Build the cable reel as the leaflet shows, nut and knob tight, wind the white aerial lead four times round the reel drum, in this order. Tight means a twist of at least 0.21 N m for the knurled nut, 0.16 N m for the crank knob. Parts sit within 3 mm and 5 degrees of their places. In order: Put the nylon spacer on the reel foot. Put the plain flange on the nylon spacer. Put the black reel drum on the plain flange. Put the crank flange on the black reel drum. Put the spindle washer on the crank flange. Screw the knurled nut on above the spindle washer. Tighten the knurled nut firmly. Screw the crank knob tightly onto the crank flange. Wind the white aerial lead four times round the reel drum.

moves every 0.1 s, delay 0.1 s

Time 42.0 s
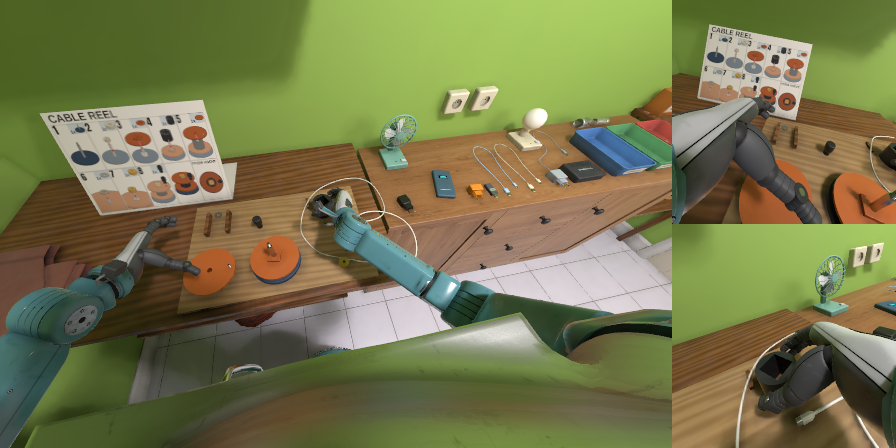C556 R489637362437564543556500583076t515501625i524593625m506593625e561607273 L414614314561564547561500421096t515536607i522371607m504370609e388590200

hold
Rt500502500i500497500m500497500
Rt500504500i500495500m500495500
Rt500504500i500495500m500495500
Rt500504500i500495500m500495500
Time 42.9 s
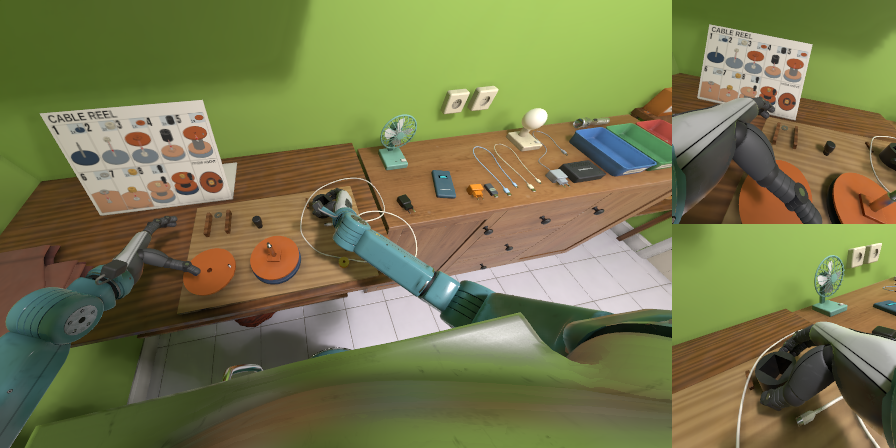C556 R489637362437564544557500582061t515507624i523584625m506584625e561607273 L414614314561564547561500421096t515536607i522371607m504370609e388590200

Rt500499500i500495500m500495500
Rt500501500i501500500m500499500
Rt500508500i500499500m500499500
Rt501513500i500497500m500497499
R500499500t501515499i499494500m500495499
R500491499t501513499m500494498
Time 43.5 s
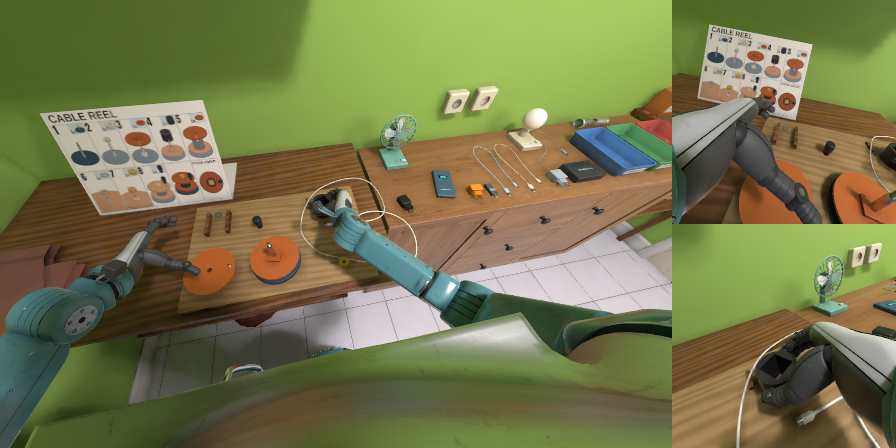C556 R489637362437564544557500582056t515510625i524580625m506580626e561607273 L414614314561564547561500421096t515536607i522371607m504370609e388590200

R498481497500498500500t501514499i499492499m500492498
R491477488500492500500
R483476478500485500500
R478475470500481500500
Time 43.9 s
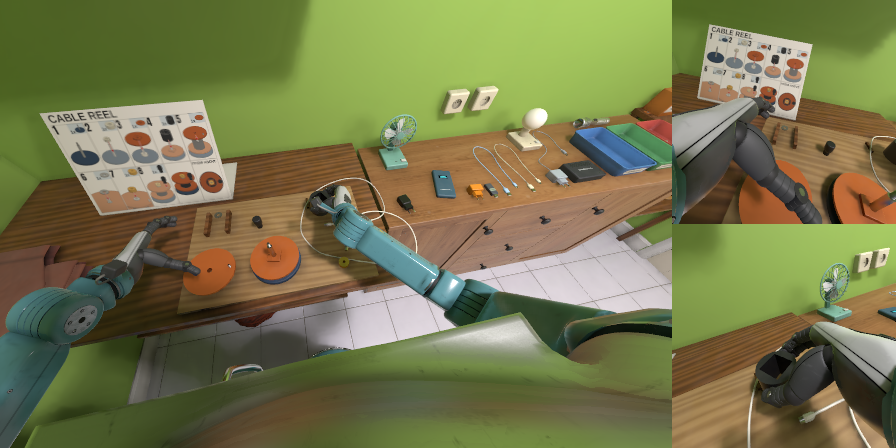C556 R487629358434564539550500587055t515510625i524579625m506580625e563607273 L414614314561564547561500421096t515536607i522371607m504370609e388590200

R476473466500479500500e518493510
R474473465500478500500e516491514
R474473466500478500500e512490516
R474473466500477500500
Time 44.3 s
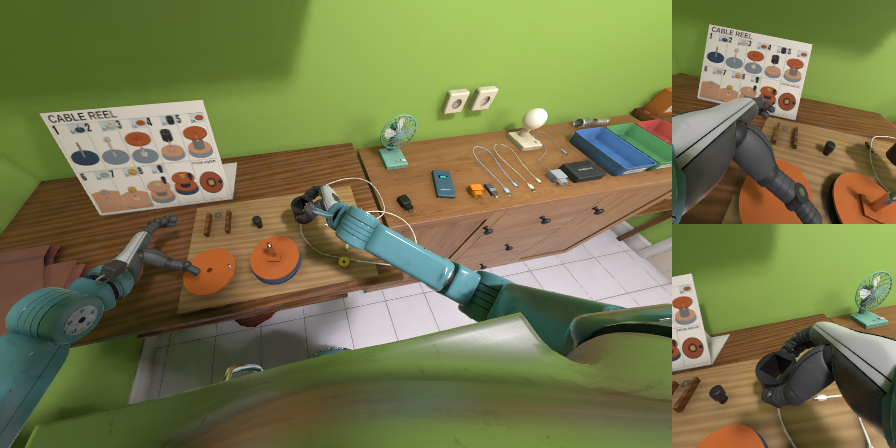C556 R476618343425564517522499598055t515510625i524579625m506580625e569604277 L414614314561564547561500421096t515536607i522371607m504370609e388590200

R473474465500477500500
R473476465500478501500
R473481466499478501500
R477497470499481500500
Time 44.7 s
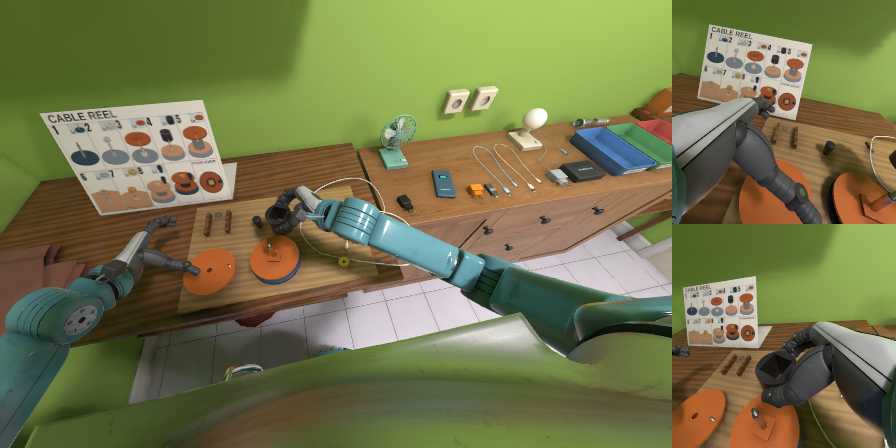C556 R464608327424564493490499599055t515510625i524579625m506580625e571600284 L414614314561564547561500421096t515536607i522371607m504370609e388590200

R481514477500485500500
R489526487500492500500e500502498
R496531495e502504494
R500532499
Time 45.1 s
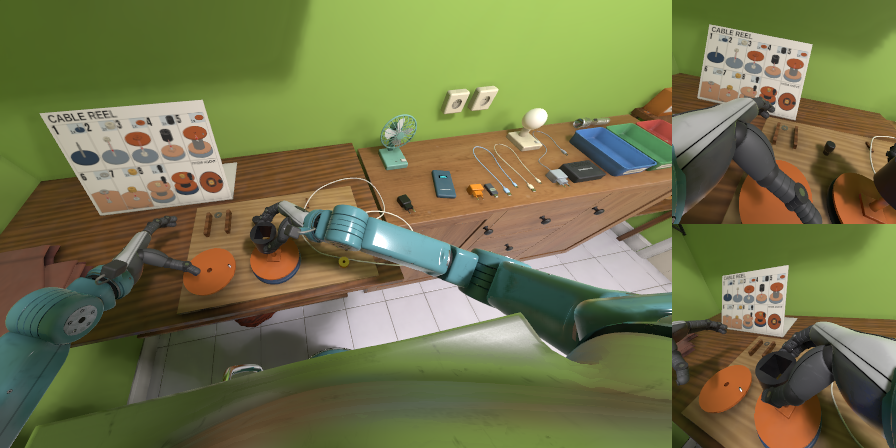C556 R458614319426564480473499596055t515510625i524579625m506580625e569599286 L414614314561564547561500421096t515536607i522371607m504370609e388590200

R501529500
R500520500t500514498i500493499m500493499
R500512500
R500506500
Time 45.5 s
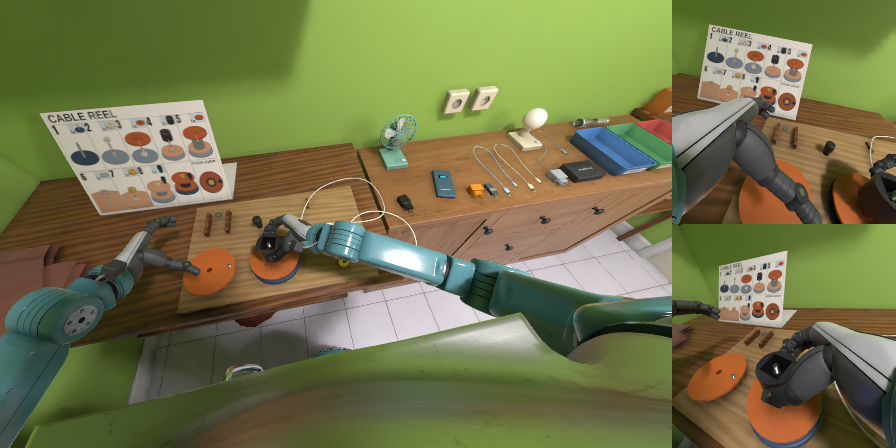C556 R458625319426564480473499596055t515510624i524579625m506580625e570601283 L414614314561564547561500421096t515536607i522371607m504370609e388590200

hold
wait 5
R500500500
R500502500499500500500
R500503500
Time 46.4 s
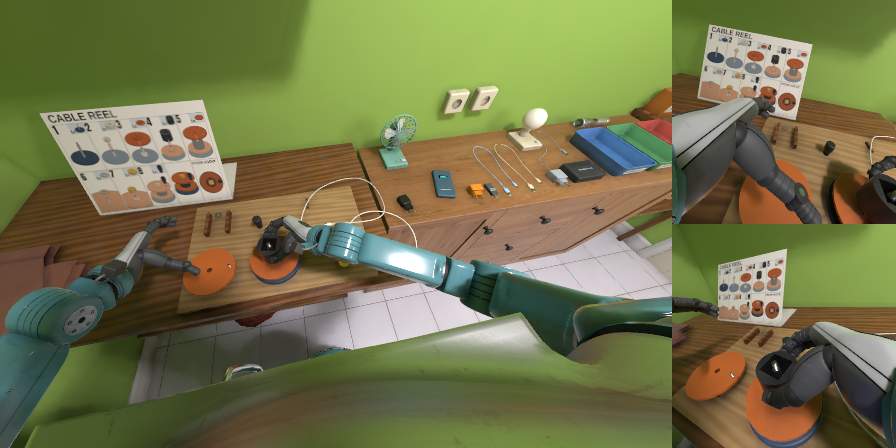C556 R458626319426564480473499596055t514510624i524579625m506580625e569601282 L414614314561564547561500421096t515536607i522371607m504370609e388590200

R500504500
R500504500
R500504500
R500504500
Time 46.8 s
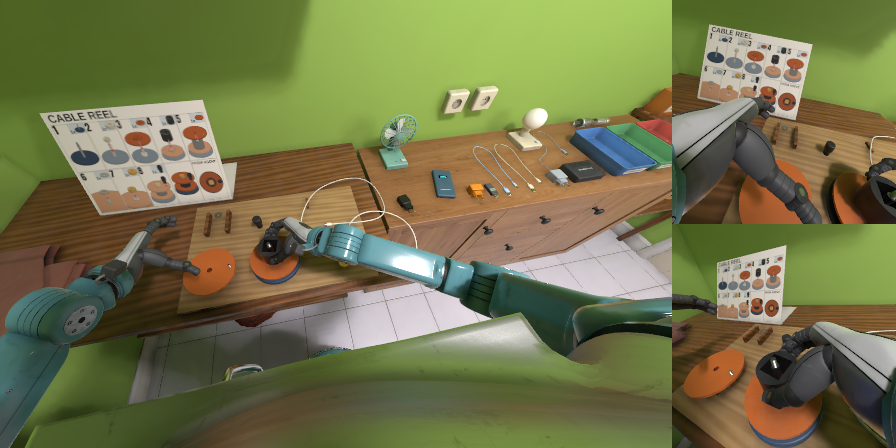C556 R458628319426564479473500596055t514510624i524579625m506580625e569602282 L414614314561564547561500421096t515536607i522371607m504370609e388590200

R500505500
hold
R500501500t502514499
hold
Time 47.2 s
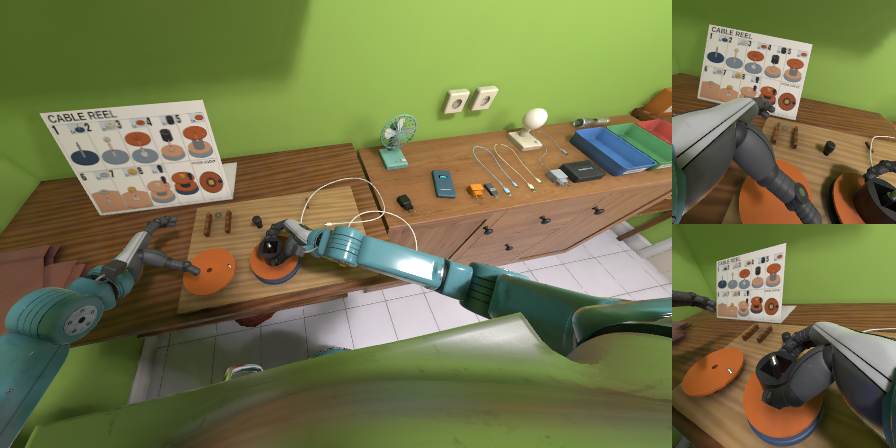C556 R458629318426564479473500596055t514510624i524579625m506580625e569602281 L414614314561564547561500421096t515536607i522371607m504370609e388590200

hold
R500500500t501507500i500497500m500497500 L501502499500504504500
Rt499500500i500499500m500501500 L501504498499508508500
Rt499499500i500501500 L502507498498513512500
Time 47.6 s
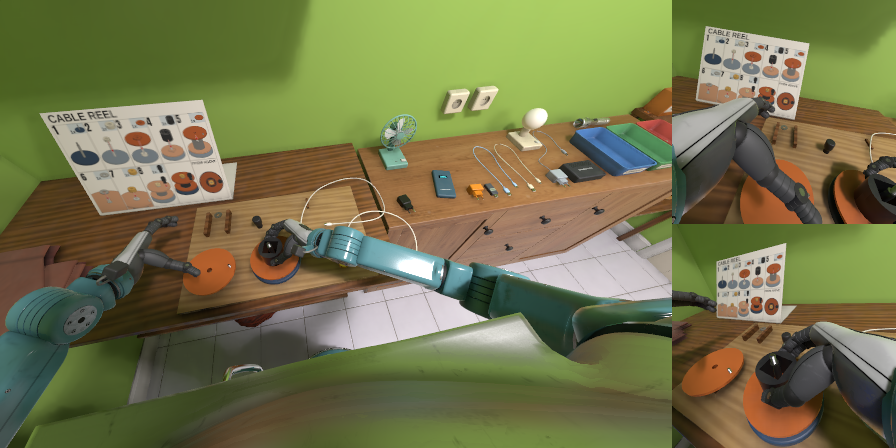C556 R458629318426564479473500596056t515509624i524579625m506580626e569602281 L414615314560567545558503418096t515536607i522371607m504370609e387589200

R500498500t500499500i500502500m500502500 L503509497498517516500
R501489500t500498500i500502500m500502500 L503509496498519518500
R504479502500501500500t500498500i500503500m500503500 L503509495498519517500
R518478508500504499500t500493500i500509500m500509500 L503510495498518517500
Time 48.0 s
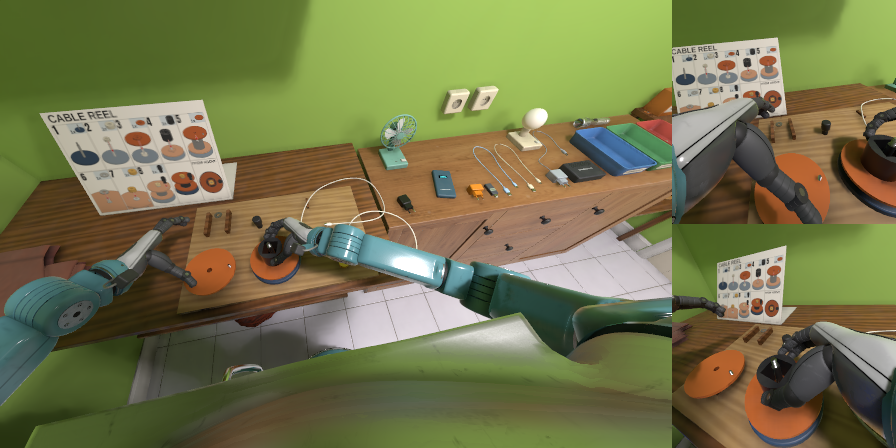C556 R458626319426564479473500596060t514507624i524581625m506582625e569602281 L415619312552581529535511407096t515536607i522371607m504370609e378580205

R533483515500508499500i500510500m500510500 L503510496498518517500
R542487519500510500500t501496500e532493497 L504510496498519518500
R544489520500510500500 L504510496498519518500
R544491521500510500500 L503511497498518517500
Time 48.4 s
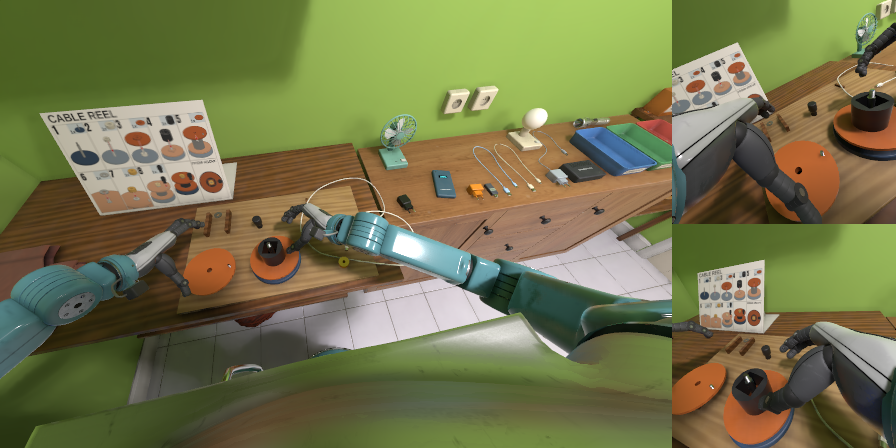C556 R472619325425565488484500599076t515501624i524591625m506592625e578600281 L416624309535593515505514401096t515536607i522371607m504370609e372572211

R544492520500510500500 L503511498497518517500
R544493520500510500500 L503512500497518517500
R542494520500509500500 L503512501498518517500
R533498516500508500500e521489494 L503510501499514513500
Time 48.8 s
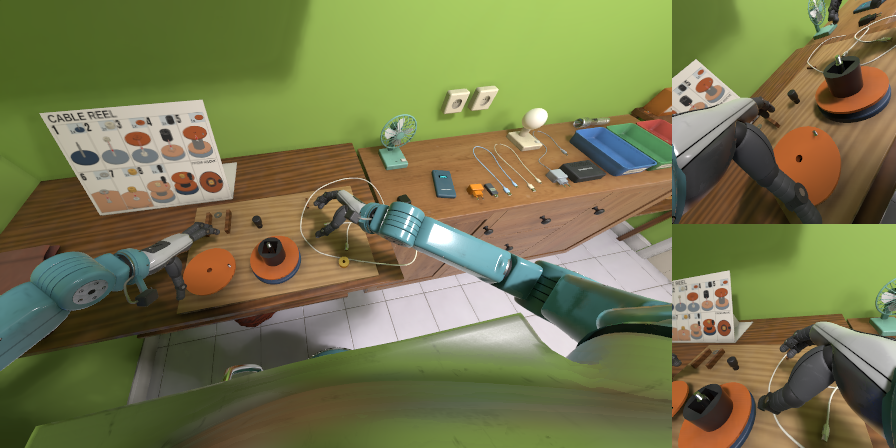C556 R491616334424565499499500600076t515501624i524592625m506592625e591596278 L416629308513599505476508403096t515536607i522371607m504370609e371572218

R523500511500506500500 L502506500499510509500
R512501506 L500503500499505505500
R504501502 L500501500
hold
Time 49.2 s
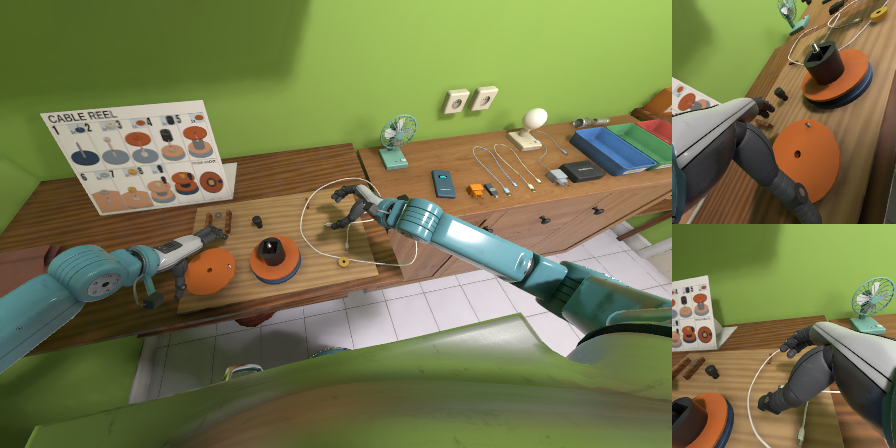C556 R499616338424565504506500600076t515501624i524592625m506592625e598592276 L416632308501600503463503407096t515536607i522371607m504370609e372574222

hold
hold
R500500500
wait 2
L499507499500501500500t500497503i499502502m500502502
L499514499i499502501m500501501
L500517500t500498502i500501502m500502502
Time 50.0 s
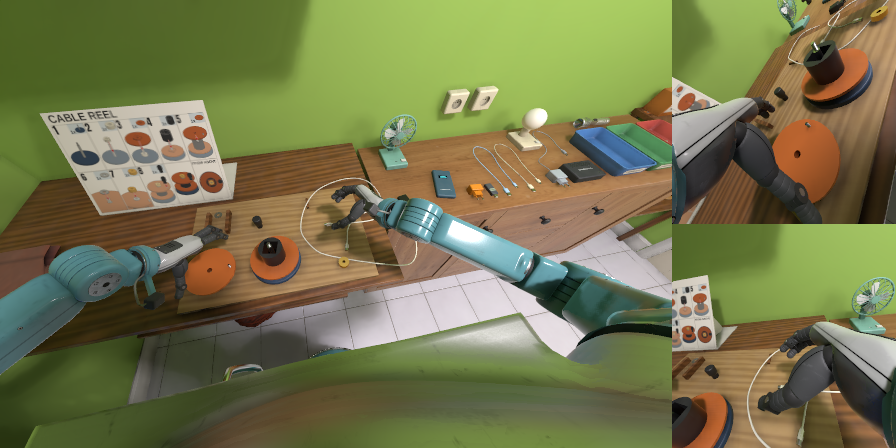C556 R499616338424565504506500600076t515501624i524592625m506592625e598592276 L416633308501600503463503407096t515535608i522371608m504370609e372574222

L500516500t500499500i500501500m500501500
L501516500t500496502i500503502m500502501
L500514500t500500499i500501501m500501500
L500508500t500498502i500503502m500502501
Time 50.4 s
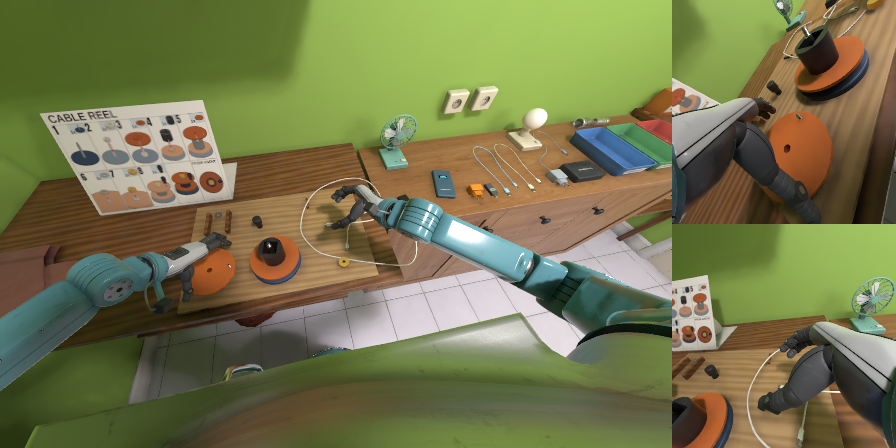C556 R499616338424565504506500600076t515501624i524592625m506592625e598592276 L416640308501600503462503407096t515532610i521374609m504373610e374577222

L500503500t500495503i500505502m500503501
Lt500493505i500506503m500503502
Lt500496502i500502501m500501501
Lt500501500i500499500
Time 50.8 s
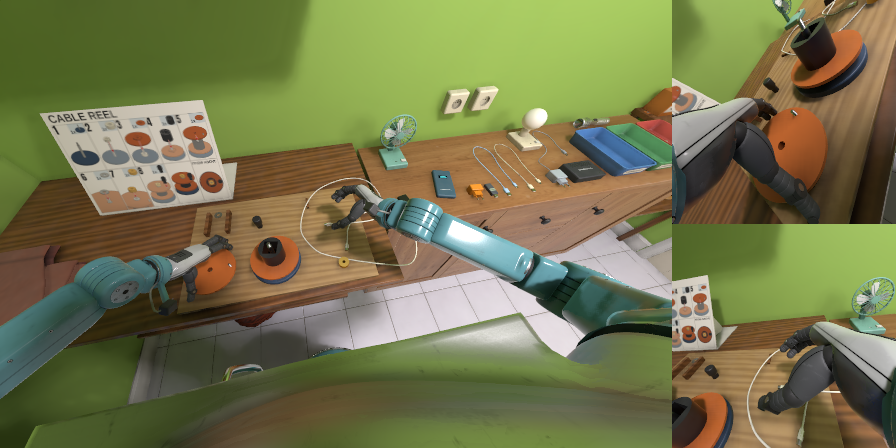C556 R499616338424565504506500600076t515501624i524592625m506592625e598592276 L416642308501600503462503407096t515529612i521379612m504375612e375578222

Lt500501500
Li500499500
Lt500499501i500501501m500501501
Lt500504498i500497499m500499500
Lt500498501i500502502m500503503
Lt500498502i500502503m500504504
Li500504503
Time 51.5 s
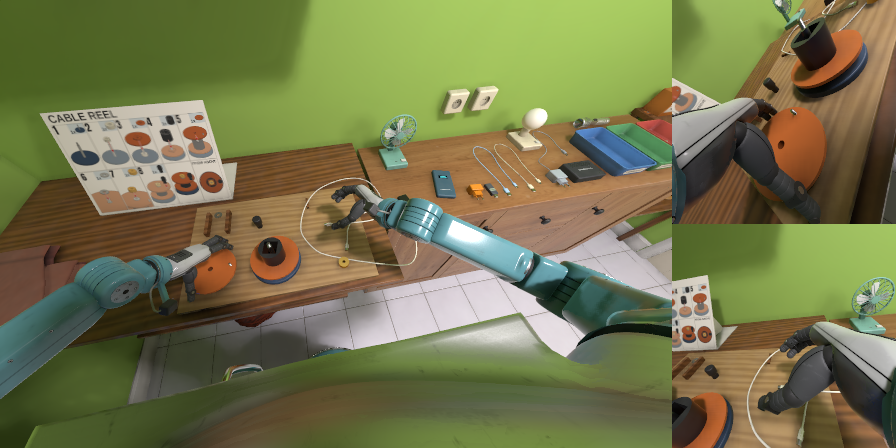C556 R499616338424565504506500600076t515501624i524592625m506592625e598592275 L416642308501600503462503407096t515530613i521377612m504376613e375578222

Lt500498501i500505503m500504503
Lt500498501i500501501m500505504
Lt500503498m500505504
Lt500501499i500501500m500501500
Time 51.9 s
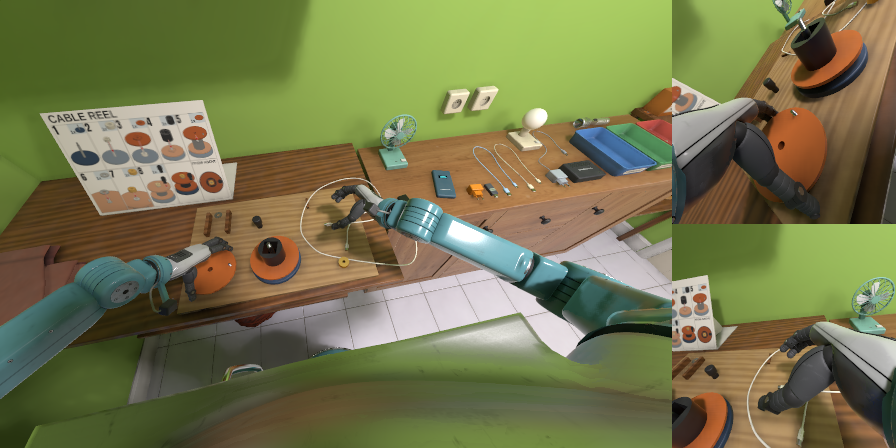C556 R499616338424565504506500600076t515501624i524592625m506592625e598592275 L416642308501600503462503407096t516526615i521380615m504381618e375578222

Lt500496502i500504502
Lt500491504i500506502m500502499
Lt500490505i500507503m500504501
hold
L500496500t500491504i500507503m500505502
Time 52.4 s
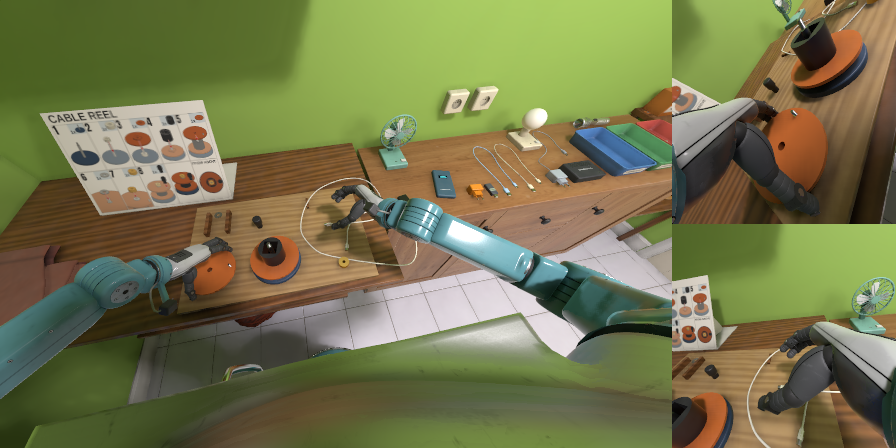C556 R499616338424565504506500600076t515501624i524592625m506592625e598592276 L416642308501600503462503407096t516525615i521383616m504383618e375578222

L500490500
L500485501
L501483501
L505483501
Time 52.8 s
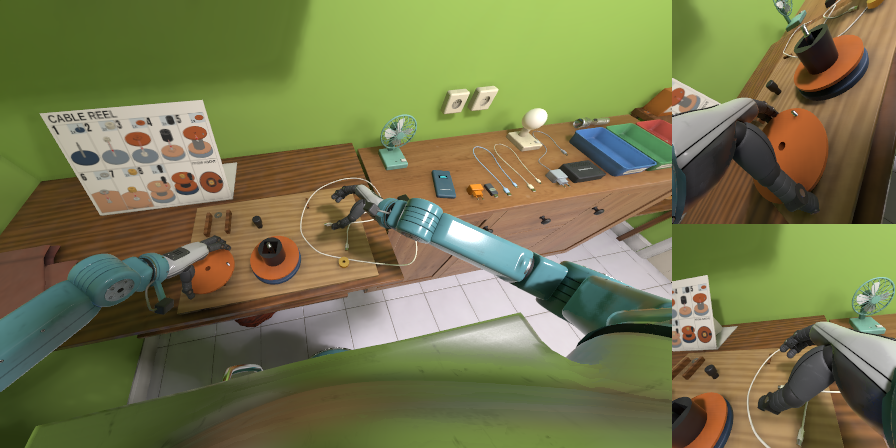C556 R499616338424565504506500600076t515501624i524592625m506592625e598592276 L416638308501600503462503407096t516524616i521383617m504383619e374577222

L510483502500501499500
L521479505499503499500
L532473508499505499500
L539470509499506499500t499494503m500506502
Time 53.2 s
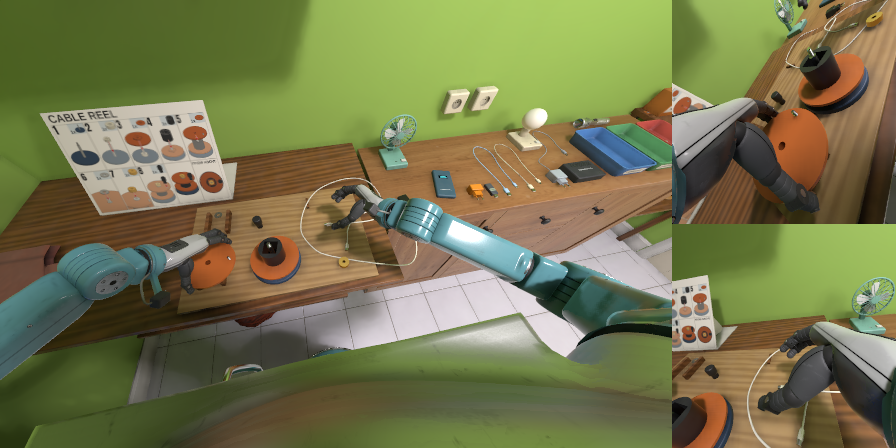C556 R499616338424565504506500600076t515501624i524592625m506592625e598592276 L421631309502600502461503408096t516523617i521383617m504383619e374576224

L541469509499506498500
L543473510499505498500
L545478511500506498500
L546488511500506498500
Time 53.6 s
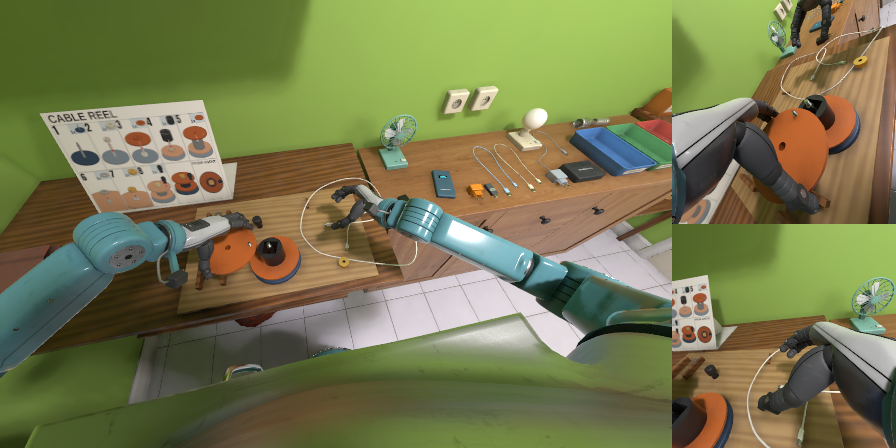C556 R499616338424565504506500600076t515501624i524592625m506592625e598592276 L438618313504600501453503412096t515524617i521383617m504384619e379582236

L544499510499505499500
L533506507499504499500
L519507504
L507504502
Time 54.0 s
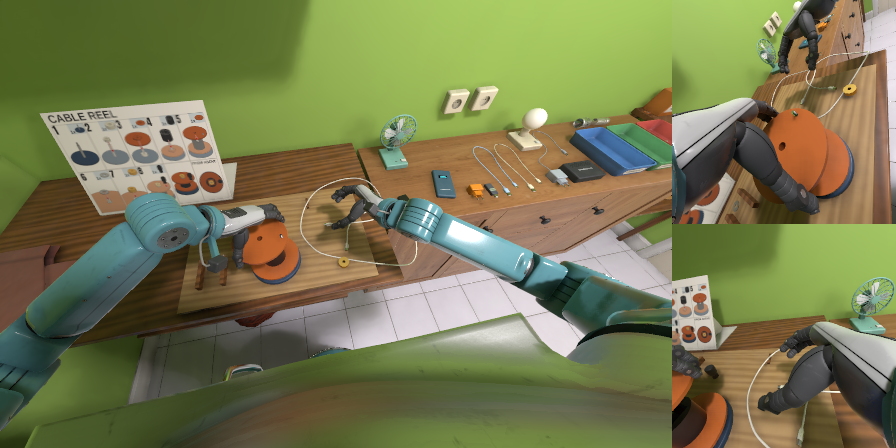C556 R499616338424565504506500600076t515501624i524592625m506592625e598592275 L456617317506600499447503415096t515524617i521383617m504384619e389588248

L502502500t501494502i499507503
hold
L500500500
hold
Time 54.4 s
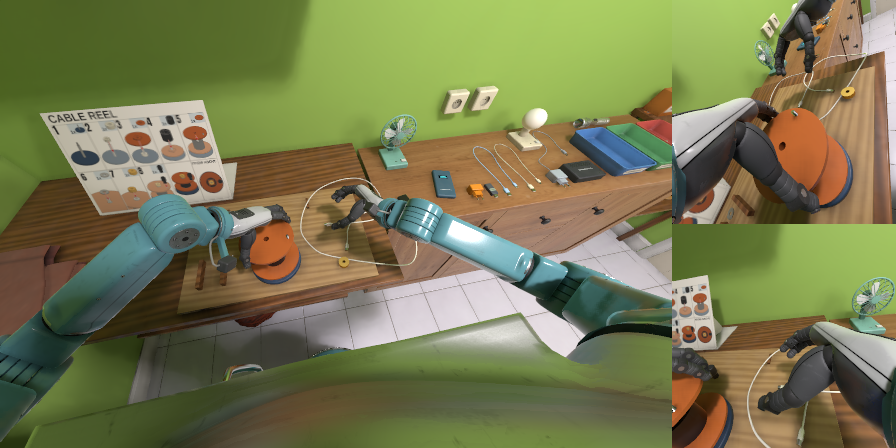C556 R499616338424565504506500600076t515501624i524592625m506592625e598592275 L458618317507600499446503416096t517523617i521383617m504384619e391589249

Lt498495502
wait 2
L500501499502502502500
L500503498504503504500
L500507499t498496502i500508504
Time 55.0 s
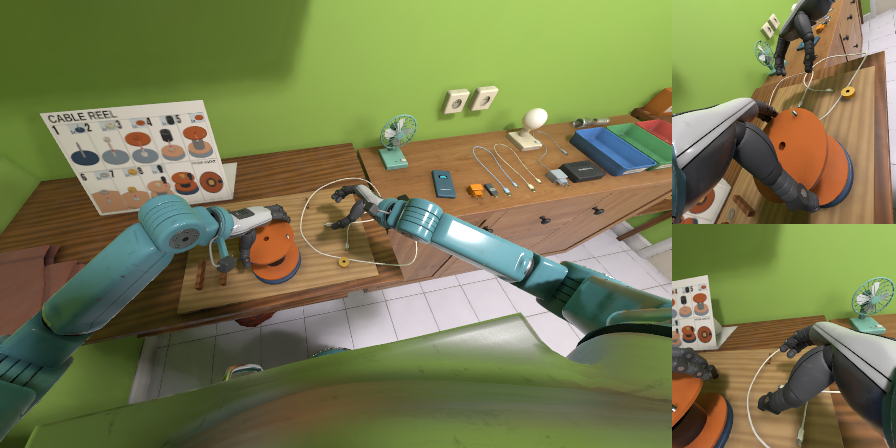C556 R499616338424565504506500600076t515501624i524592625m506592625e598592275 L458618317506600500446503416096t516523617i521383617m504384619e391589249

L500510500501501501500
L500510500
L500506499
hold
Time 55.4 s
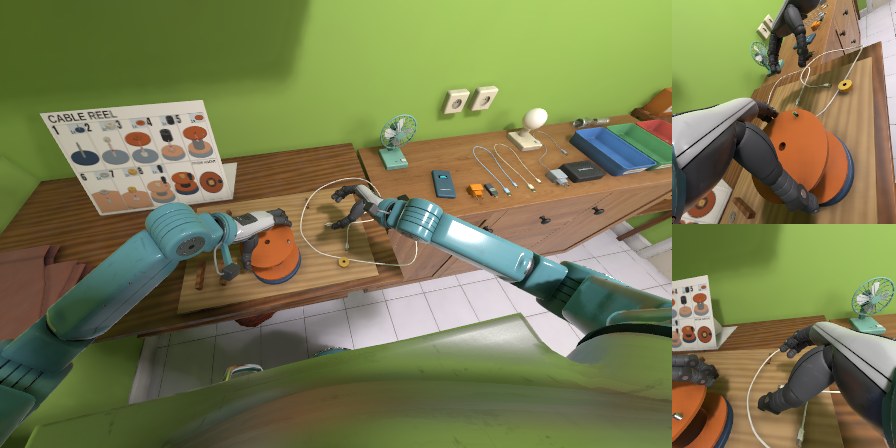C556 R499616338424565504506500600076t515501624i524592625m506592625e598592275 L458622317503600503444504418096t515524617i521383618m504384619e391590247

L500500500
hold
hold
L500500500
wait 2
L500500500499499499500
L500500501497498497500
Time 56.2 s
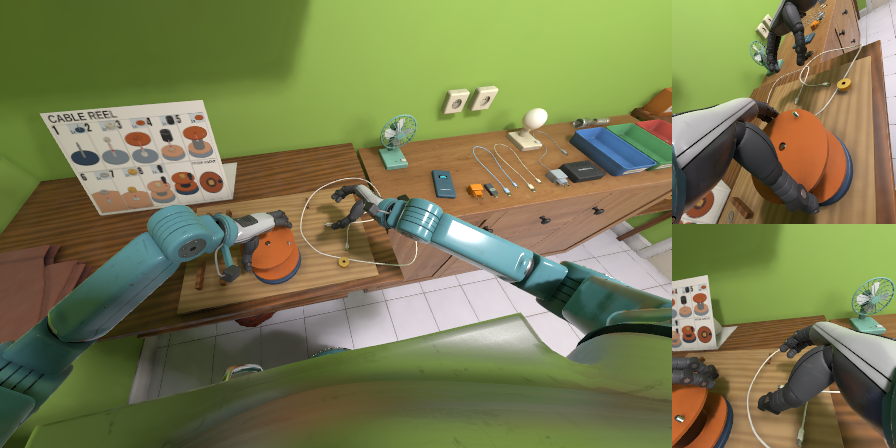C556 R499616338424565504506500600076t515501624i524592625m506592625e598592275 L458622317503600503444504418096t515524617i521383618m504384619e391590247

L500501501
L500502500499499498500
L501504500t500495502m500507502
L500506500500500500500
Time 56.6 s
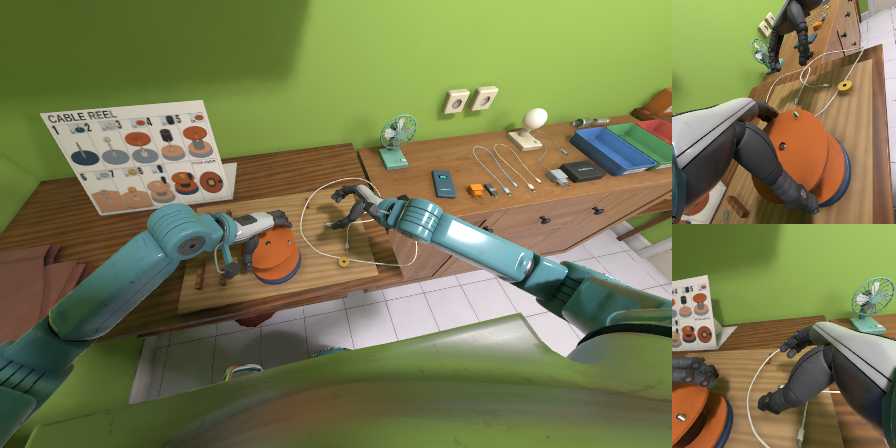C556 R499616338424565504506500600076t515501624i524592625m506592625e598592275 L458623317506600500445504416096t515524617i521383618m504384619e391590247

L500507500
L500500500500500500500
hold
hold
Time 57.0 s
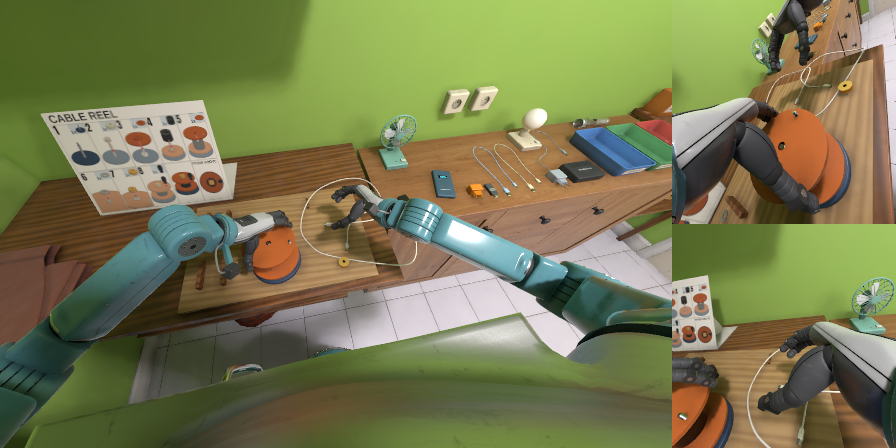C556 R499616338424565504506500600076t515501624i524592625m506592625e598592276 L458623318507600501445504416096t516524617i521383617m504384620e391590247

hold
hold
hold
hold
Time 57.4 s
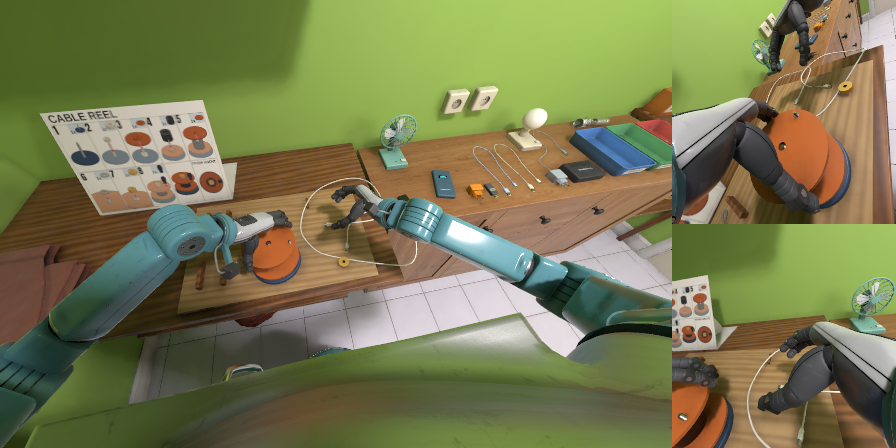C556 R499616338424565504506500600076t515501624i524592625m506592625e598592276 L458623317507600501446504416096t516524617i521383617m504385620e391590247

L500499499499501500500
L499499499498501499500
L499499499
hold
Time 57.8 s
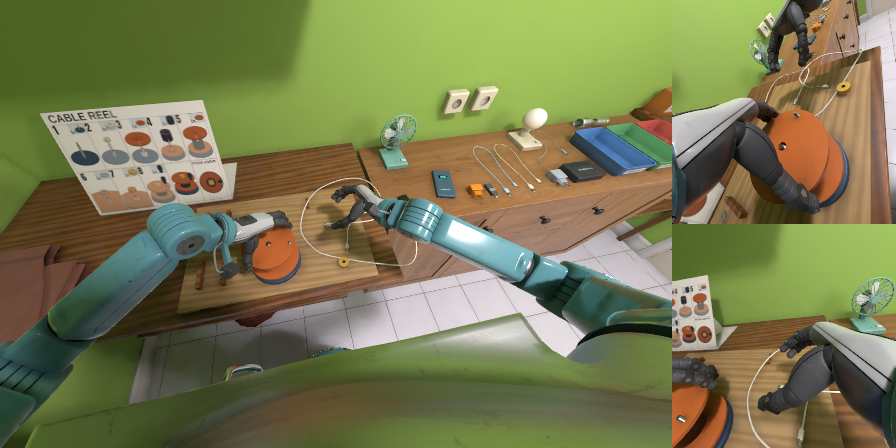C556 R499616338424565504506500600076t515501624i524592625m506592625e598592275 L458623317507600499445503417096t516524617i521383618m504385620e391590247

L500501500
L500503500
L500505500
L500507500
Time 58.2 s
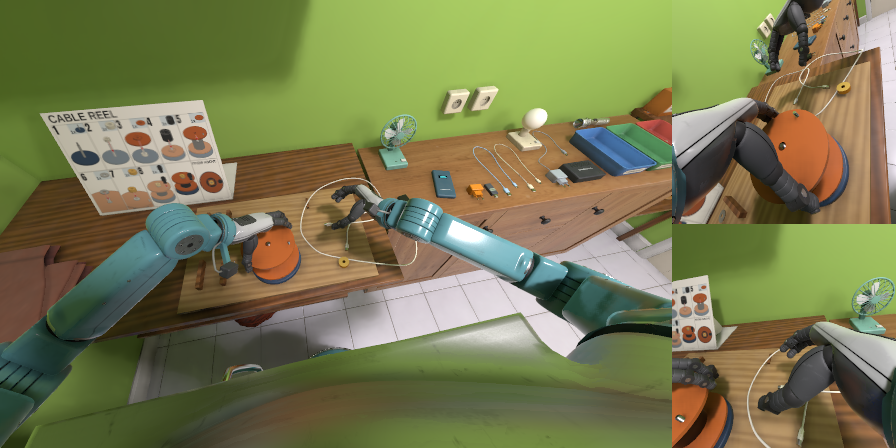C556 R499616338424565504506500600076t515501624i524592625m506592625e598592276 L458623317508600499445503417096t516524617i521383618m504385620e391590247

L500506500
L500505500
L500505500
L500505500
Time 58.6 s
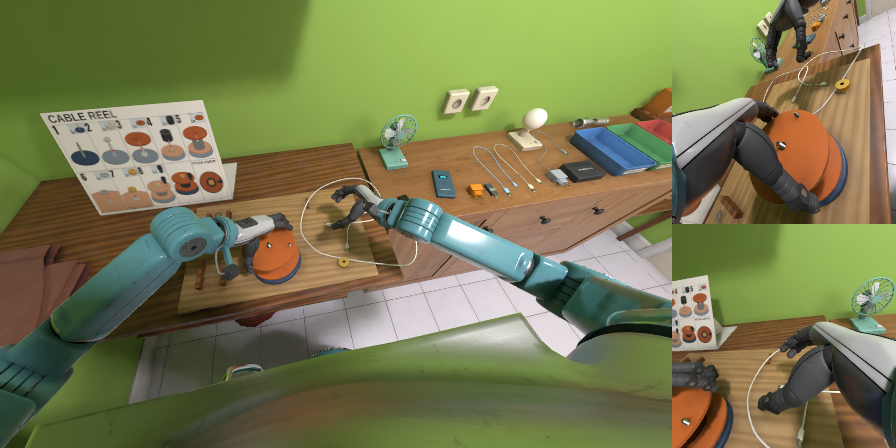C556 R499616338424565504506500600076t515501624i524592625m506592625e598592276 L458626317508600499445503417096t516524617i521383618m504385620e391591246

L500503500
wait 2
Lt499497501i500504502m500503501
Lt500499500i500501500m500501500
Lt498501499i500499499m500499499
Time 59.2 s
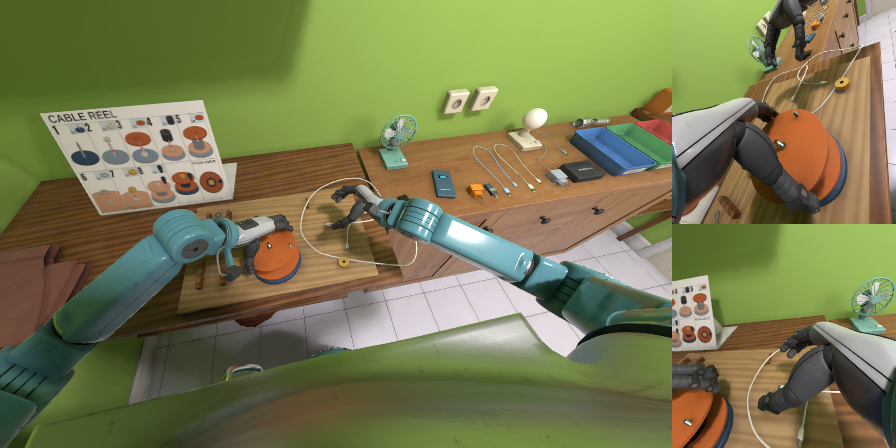C556 R499616338424565504506500600076t515501624i524592625m506592625e598592276 L458627317508600499445503417096t516524617i521383617m504384620e392591246

Lt499502499i500499499m500499499
Lt500503498i500499499m500498499
Lt498503498i500498498m500498498
Lt498508494i500492494m500491493
Lt499510491i500490492m500489491
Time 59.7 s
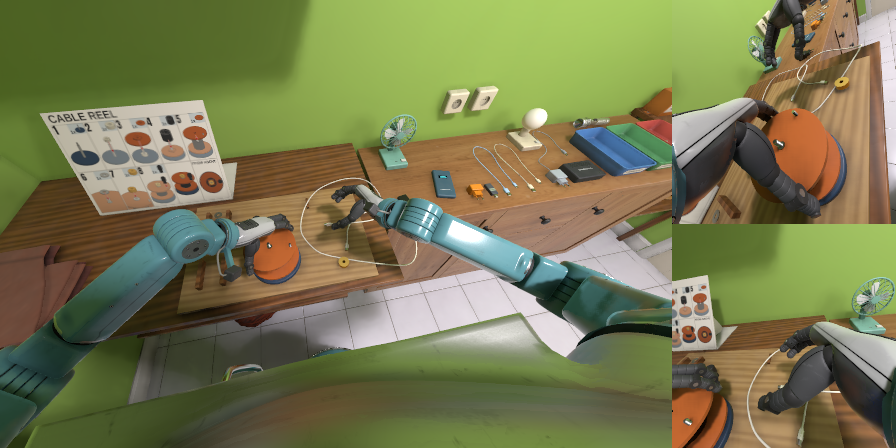C556 R499616338424565504506500600076t515501624i524592625m506592625e598592276 L458627317507600499445503417096t516527615i521380615m504381618e392591246

Lt501506494i500493494
Lt501502497
Lm500499499
hold
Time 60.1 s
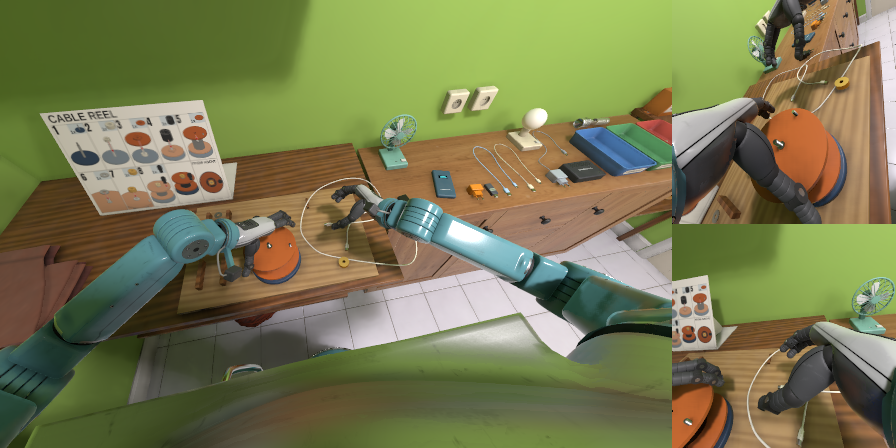C556 R499616338424565504506500600076t515501624i524592625m506592625e598592276 L458627317508600499445503417096t515535607i521371608m504370609e392591246

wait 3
L500499500
L499495500
L498487502
L494479505500497500500
L486472511499494501500
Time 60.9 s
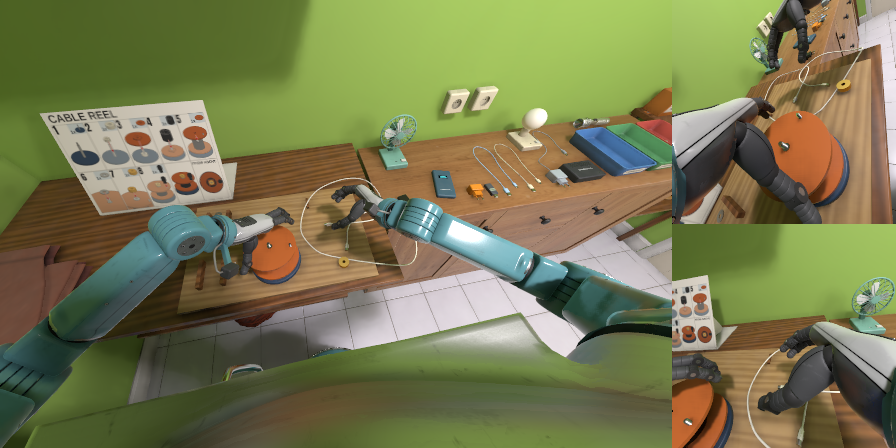C556 R499616338424565504506500600076t515501624i524592625m506592625e598592276 L457623318507600499445503416096t515535607i521371608m504370609e391590246

L480470515499492501500
L478472516500491501500
L483484513500491501500
L491502507500493501500
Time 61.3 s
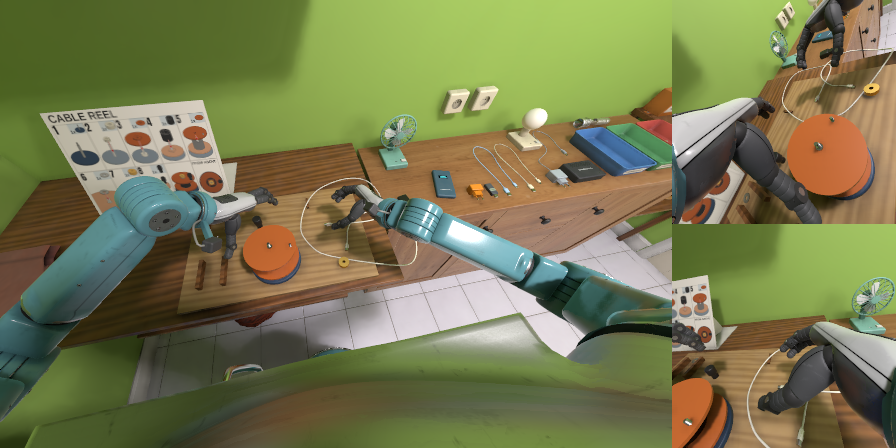C556 R499616338424565504506500600076t515501624i524592625m506592625e598592275 L449612324506600499456502410096t515535607i521371608m504370609e389586250

L498512502500496501500
hold
hold
hold
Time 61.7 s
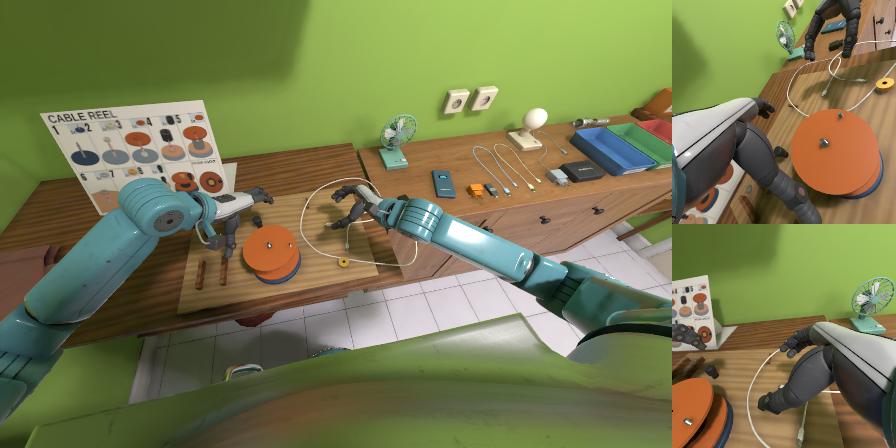C556 R499616338424565504506500600076t515501624i524592625m506592625e598592275 L448614325505600499460502408096t515535607i521371608m504370609e389586250

Li500501501m500501500
Lt500496505i498505506m500514506
Lt502489510i496513511m500554502
Lt501483513i495518513m501577479
Lt501482511i496518511m502564464
Lt502487507m502532464
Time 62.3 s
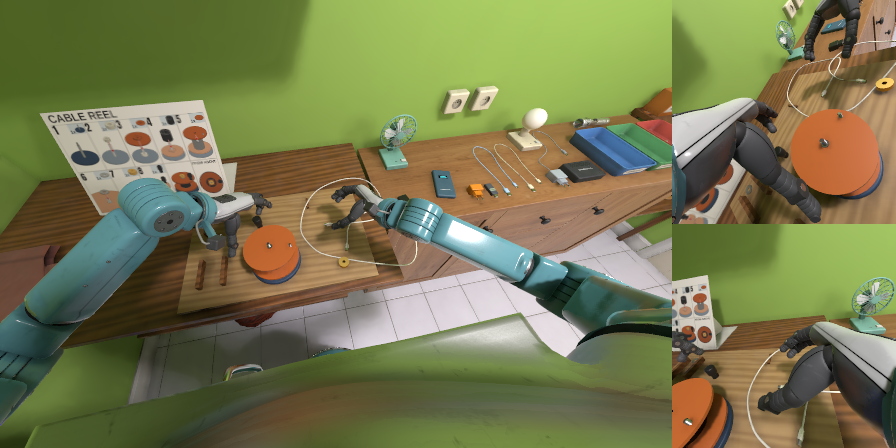C556 R499616338424565504506500600076t515501624i524592625m506592625e598592276 L448614325505600500460502408096t516526616i517382618m504424610e389586250

Lt499493503m501510481
hold
Lm500501498
Lm500500499
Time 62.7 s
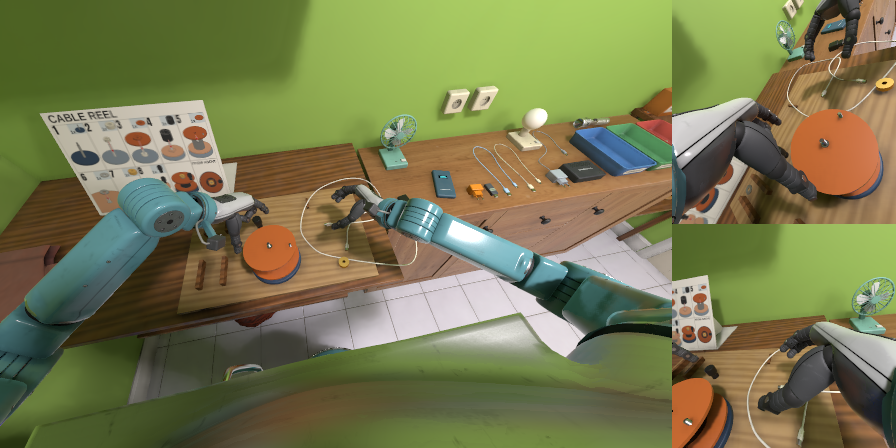C556 R499616338424565504506500600076t515501624i524592625m506592625e598592276 L448614325505600500460502408073t516513623i515394623m506456575e389586250

hold
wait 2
L492505506500497500500t500493501i500512502
L483510512500494500500t500488501i500518499
L478513516500492501500t500486501i500517495
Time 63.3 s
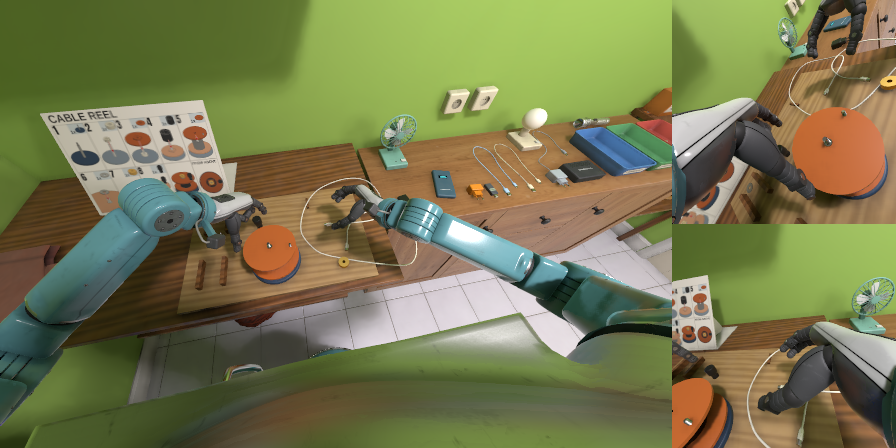C556 R499616338424565504506500600076t515501624i524592625m506592625e598592276 L446616326506600500463502407066t515510623i515401625m506456574e389586250

L476513518500491501500t500489501i500513487
L475514519500491501500i501512485
L475514519500491501500i501511489
L475514519500492501500t500501497i501508495
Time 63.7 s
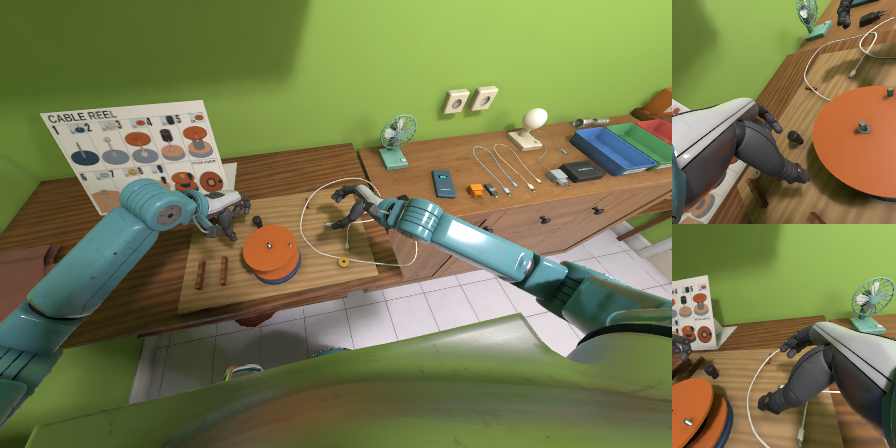C556 R499616338424565504506500600076t515501624i524592625m506592625e598592276 L435622334504600500475501403041t515495626i516422610m506456574e389587250

L476514519500492501500t500496493i500502499
L476515518500491501500t500490486i500502500
L475514518500491501500t500489483
L475514518500491501500t500490488
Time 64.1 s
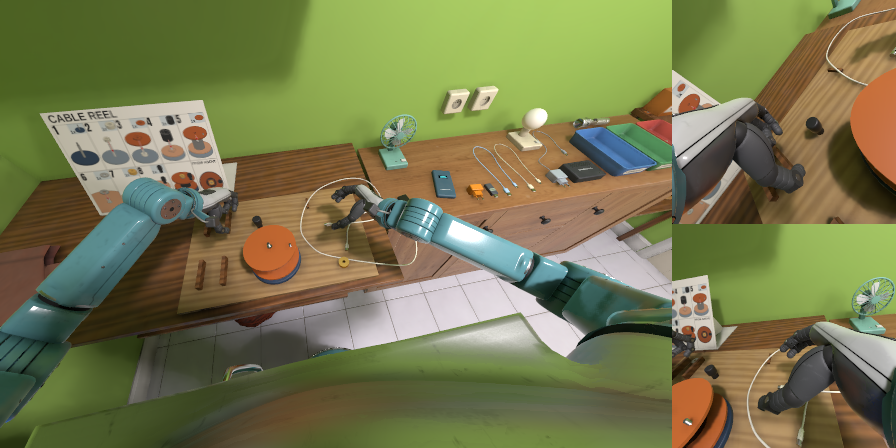C556 R499616338424565504506500600076t515501624i524592625m506592625e598592275 L425628342503600499487500401031t516488616i517427608m506456574e391587252

L476514519501491501500t500493496
L475514519501491502500t500500501i501503499m500500499
L475515519500491502500t501499499i500501500m501500500
L475515518500491501500i500501500m501500500
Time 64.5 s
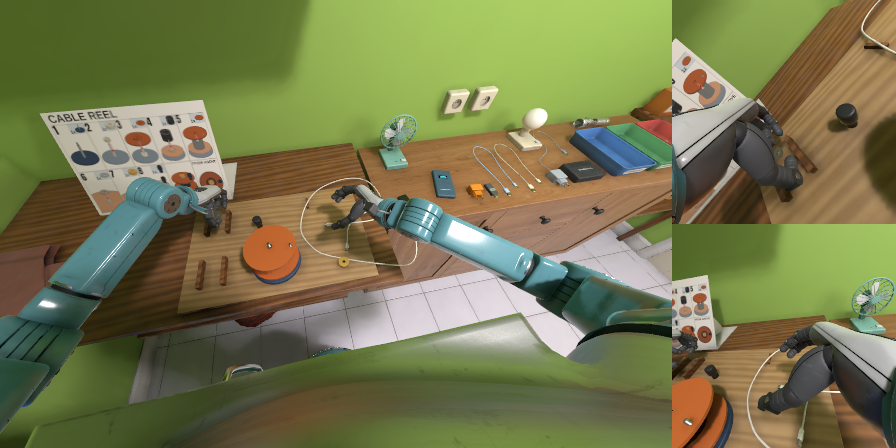C556 R499616338424565504506500600076t515501624i524592625m506592625e598592276 L414634350502600500500500400024t516481608i517430607m506456574e393587255

L476514518500492501500t500496497i500503499m500500499
L479512516500493501500t500498499i500499500m499500500
L483509513501494501500t500498500
L490506507501496501500m500500501
